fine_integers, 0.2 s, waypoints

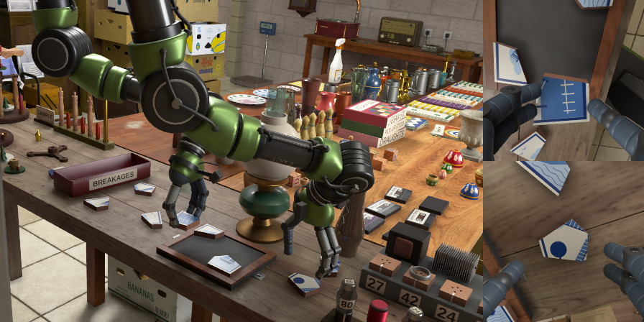R 466 -290 848, 0 0 -100, 14 -99 0, 80, tips 0 -49 146, 12 48 147, -12 48 147. L 310 -52 864, 1 1 -100, -91 -42 -1, 47, tips 0 33 145, 12 -30 146, -12 -33 146. Base. Camera -172 -964 1380, 53 78 -34, 84 -53 9
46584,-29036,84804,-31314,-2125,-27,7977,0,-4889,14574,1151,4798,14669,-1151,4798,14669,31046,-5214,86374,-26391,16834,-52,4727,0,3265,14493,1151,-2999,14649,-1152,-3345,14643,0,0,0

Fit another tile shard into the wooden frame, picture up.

46589,-29060,84787,-31321,-2125,-27,8043,0,-4917,14572,1152,4775,14667,-1151,4775,14667,30590,-6992,84086,-24352,19780,4,3262,0,2224,14288,1152,-2231,14479,-1151,-2363,14457,-6,-3,-1
